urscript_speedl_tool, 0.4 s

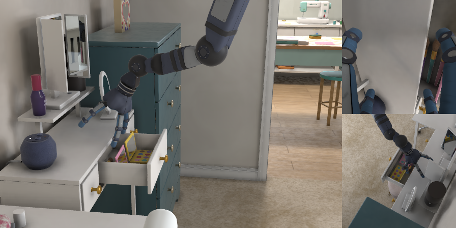R -231 489 1375, -51 86 7, 50 36 -79, 150, tips 0 -86 147, 86 0 147, 0 86 147, -86 0 147. Base. Camera 625, 0 31 95, 100 0 0

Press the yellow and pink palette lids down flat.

speedl(in_tool([0.035, 0.035, 0.042, 0.04, -0.03, -0.01]), a=5)
rq_move(0)
set_thumb([0.000, 0.000, 0.000])
set_index([0.000, 0.000, 0.000])
set_middle([0.000, 0.000, 0.000])
set_ring([0.000, 0.000, 0.000])
set_base([0.000, 0.000, 0.000])
